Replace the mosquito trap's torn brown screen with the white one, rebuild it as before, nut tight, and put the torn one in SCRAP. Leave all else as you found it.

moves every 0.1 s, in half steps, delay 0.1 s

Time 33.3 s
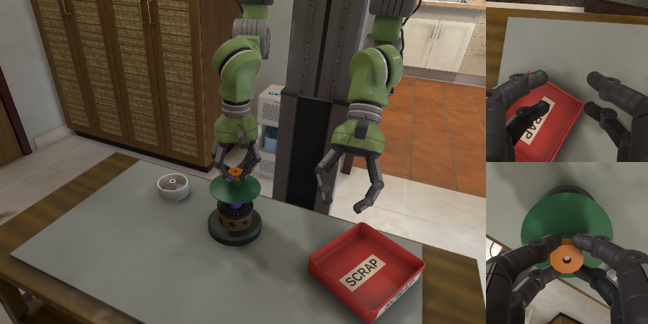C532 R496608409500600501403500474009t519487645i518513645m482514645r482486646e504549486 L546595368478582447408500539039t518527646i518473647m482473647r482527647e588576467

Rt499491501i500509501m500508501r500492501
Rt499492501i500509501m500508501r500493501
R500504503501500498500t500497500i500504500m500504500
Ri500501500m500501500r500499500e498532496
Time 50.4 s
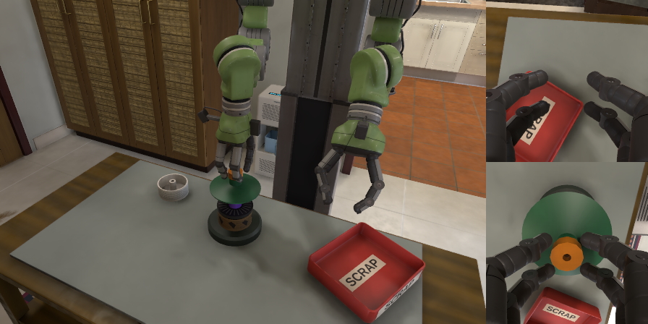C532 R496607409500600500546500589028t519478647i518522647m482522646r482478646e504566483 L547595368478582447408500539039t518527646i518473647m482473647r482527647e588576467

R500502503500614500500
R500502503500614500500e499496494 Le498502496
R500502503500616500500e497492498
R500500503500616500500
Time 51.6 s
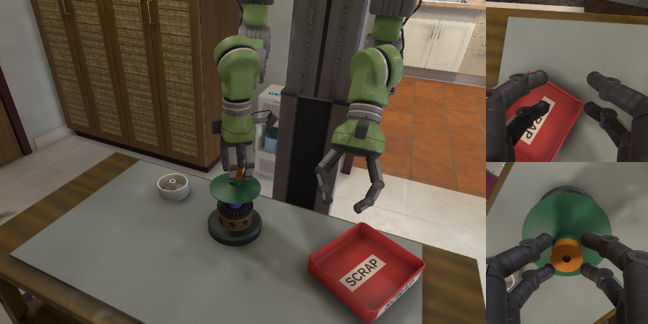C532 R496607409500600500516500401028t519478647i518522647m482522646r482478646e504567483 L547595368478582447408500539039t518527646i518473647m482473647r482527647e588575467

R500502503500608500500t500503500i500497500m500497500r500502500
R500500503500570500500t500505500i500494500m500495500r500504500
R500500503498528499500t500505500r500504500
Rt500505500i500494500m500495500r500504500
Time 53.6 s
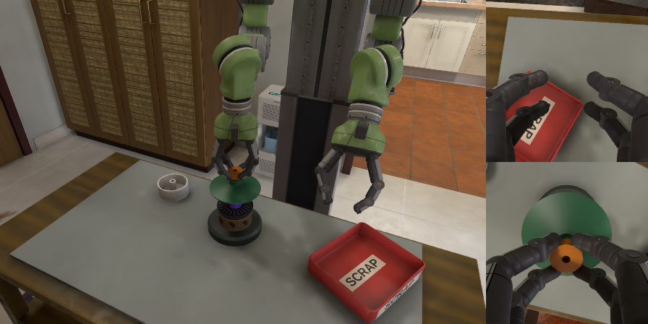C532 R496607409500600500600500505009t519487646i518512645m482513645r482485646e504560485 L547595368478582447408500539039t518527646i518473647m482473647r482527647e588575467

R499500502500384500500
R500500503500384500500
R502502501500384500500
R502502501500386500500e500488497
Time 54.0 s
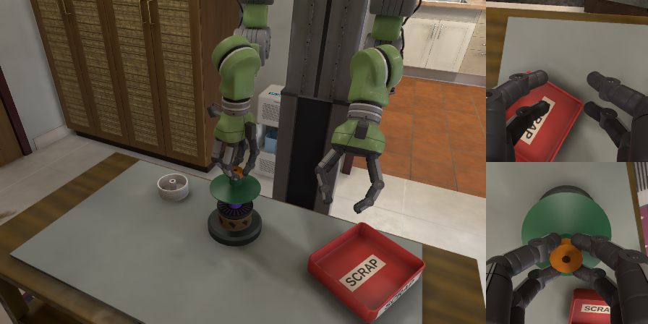C532 R496606409500600500563500578009t519487646i518512645m482513645r482485645e504556485 L547595368478582447408500539039t518527646i518473647m482473647r482527647e588575467

R502500501500386500500
R502500501498384499500e500500497 Le498496496
R502500501498384499500
R500500503499384502500e500500497 Le498494496
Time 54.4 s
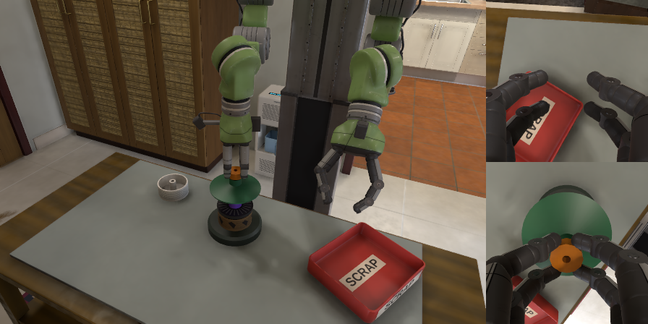C532 R496607409500600500485500599009t519487645i518512645m482513645r482486645e504554485 L546595368478582447408500539039t518527646i518473647m482473647r482527647e588575467

R502500501499384502500e500500497 Le498506496
R502502501500386500500
R500502503500386500500
R500502503500386500500
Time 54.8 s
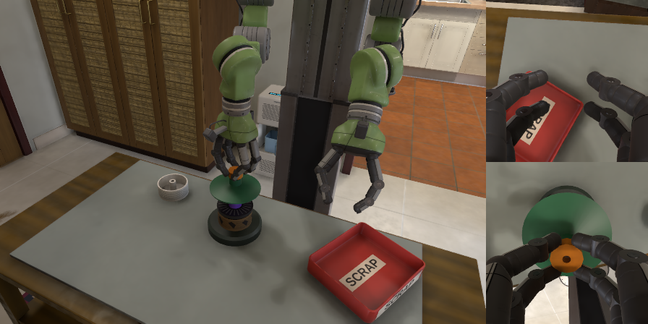C532 R496607409500600500417500555009t519487645i518512645m482513645r482486645e504554485 L546595368478582447408500539039t518527646i518473647m482473647r482527647e588576467

R500502503500384500500
R500500503500392500500
R500498503500430500500
R500496503
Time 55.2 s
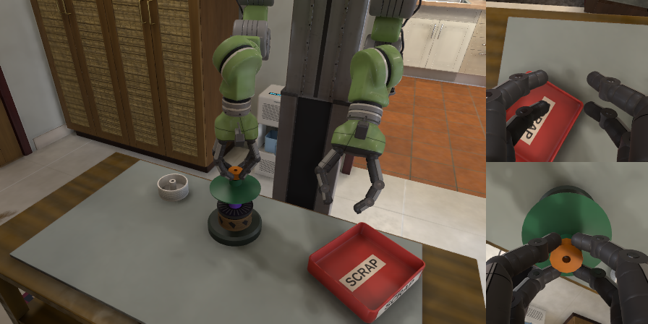C532 R496607409499600500402500481009t519487645i518512645m482513645r482486645e504550486 L547595368478582447408500539039t518527646i518473647m482473647r482527647e588576467

R500496503
R500496503
hold
Rt499509496i501487495m501488495r501514494
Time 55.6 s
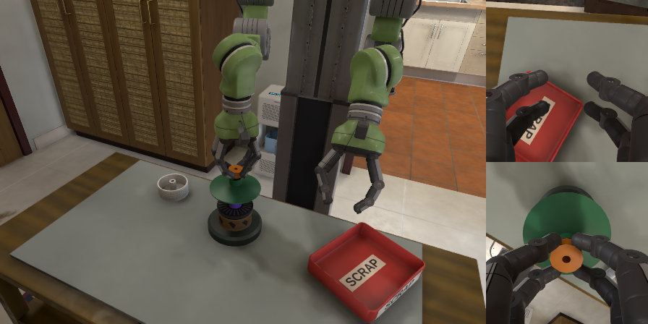C532 R496605409499600500403500476009t519487645i518512645m482513645r482486645e505549486 L547595368478582447408500539039t518527646i518473647m482473647r482527647e588576467

hold
hold
R500488503
R499476504e498490496
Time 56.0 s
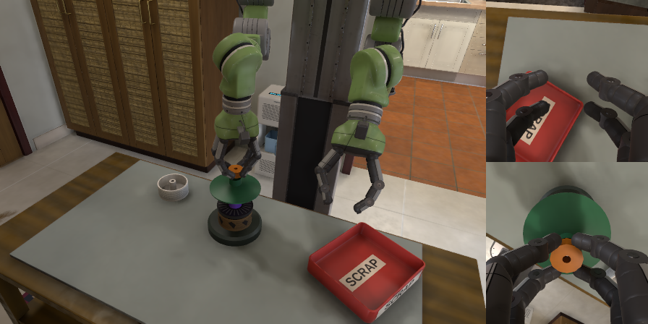C532 R496605409500600500403500476009t519488645i518513646m482513645r482486645e505549486 L547595368478582447408500539039t518527646i518473647m482473647r482527647e588576467

R491466505498502499500e496494499 Le498498496
R480466509497506500500e490502503 Le498494496
R456480516493512502500
R433504526490520503500 L498500503
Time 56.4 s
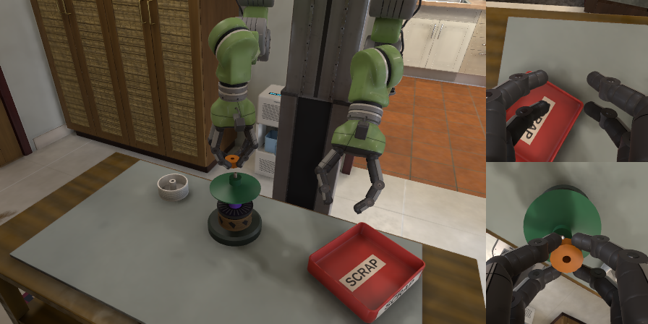C532 R493598410499600498402499479009t519488645i518513646m482513645r482486645e504549486 L547595368478582448408500539039t518527646i518473647m482473647r482527647e588576467

R414520534489526504500 L491500508
R405526537486530504500 L483500515498504499500
R402526537485530506500 L470502525498510499500
R403526535485530506500 L457502535500512500500
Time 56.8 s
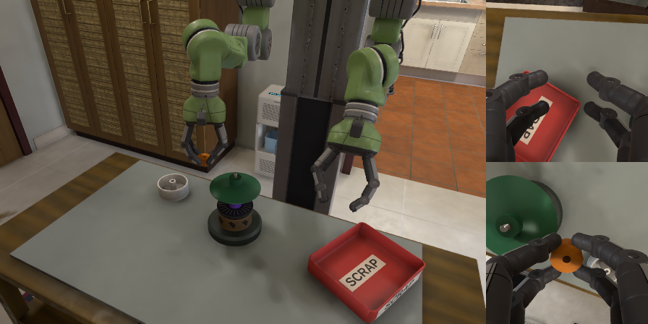C532 R475602416496599490400496499009t519488645i518513646m482513645r482486645e499555494 L544595370477582447409500540039t518527646i518473647m482473647r482527647e588576468

R403526535487530507500 L443504547500516500500
R403526535487532507500 L433504552500518500500
R403526535485530506500 L428504555499520502500
R403526535485530506500 L428506555502520501500
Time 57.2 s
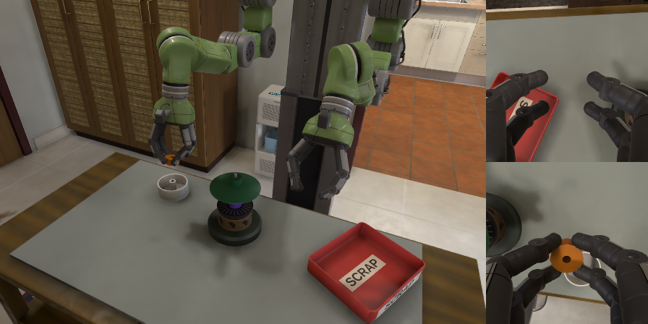C532 R454607423489598481403493521009t519488645i518513646m482513645r482486645e495561502 L531596379471582450414501551039t518527646i518473647m482473647r482527647e586577471

R403526535487530507500 L428506555502520501500
R405526537487530507500 L429504554500520500500
R403526535484530508500 L431504555500522500500
R404526534484532508500 L431504555500522503500
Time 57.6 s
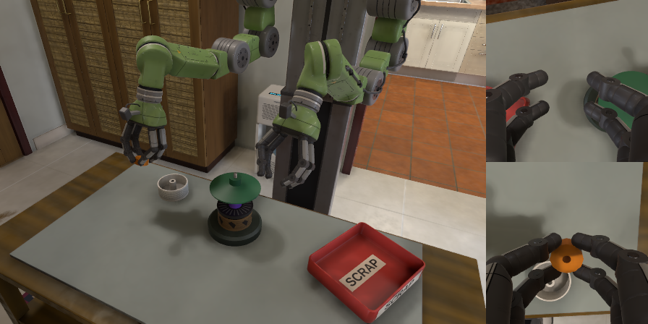C532 R433612430480595475410492542009t519488645i518513646m482513645r482486645e490567507 L516597391465582455422501563039t518527646i518473647m482473647r482527647e583577474

R404526534487532507500 L429504554500520503500
R407524534487530507500 L431504552500520500500
R414522531487528507500 L439504548500518500500
R422520528488524506500 L449504541502516501500
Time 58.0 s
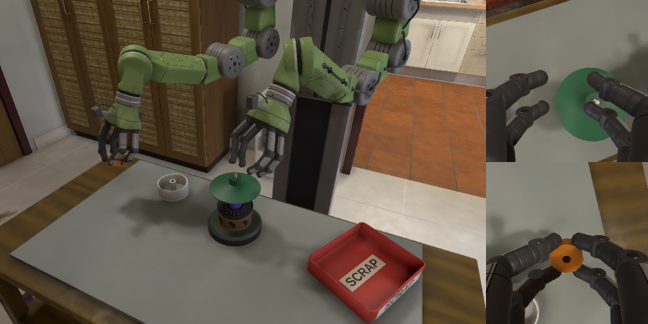C532 R413618437470591471422494562009t519488645i518513646m482513645r482486645e485572510 L501597402458582461432501574039t518527646i518473647m482473647r482527647e579577475

R444516522491518505500 L466504530502510501500
R467510512495512503500 L481502518502506501500
R488502506
hold
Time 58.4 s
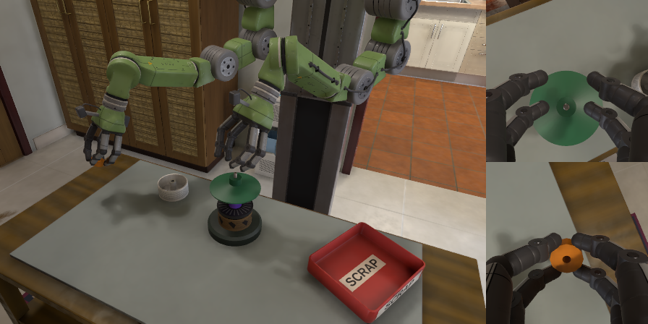C532 R401620440465589470430496571009t519488645i518513646m482513645r482486645e482574510 L493598407456582464437500578039t518527646i518473647m482473647r482527647e577577476

R504502501499500502500 L504502501
hold
hold
hold
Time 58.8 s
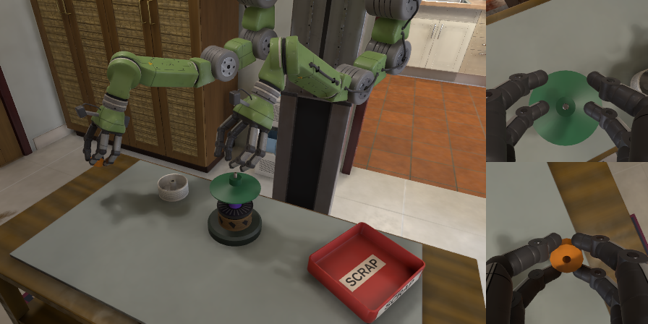C532 R401620440464588469430496571009t519488645i518513646m482513645r482486645e481574511 L494598408455582464437500578039t518527646i518473647m482473647r482527647e576577476

hold
R504498501 L504500501
R506498499
hold
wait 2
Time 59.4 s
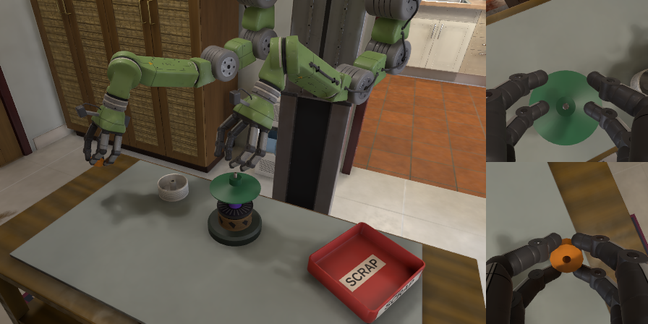C532 R402620440464588469430496571009t519488645i518513646m482513645r482486645e482574511 L494598408455582464437500578039t518527646i518473647m482473647r482527647e577577476

Ri501488495m501488495r501515493 L503514500
L503526500
L503542500
Ri501487495m501488495r501514494 L503548500
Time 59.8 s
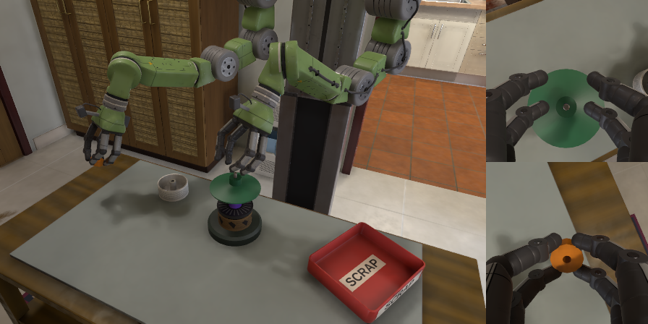C532 R402620440464588469430496571009t519488645i518513646m482514645r482486645e482574511 L494601407456582464437500578039t518527646i518473647m482473647r482527647e577578476

L503544500
L503530500t500498500i500503500m500503500r500497500
L503516500t500492500i500508500m500508500r500492500
Lt500489500i500512500m500512500r500488500
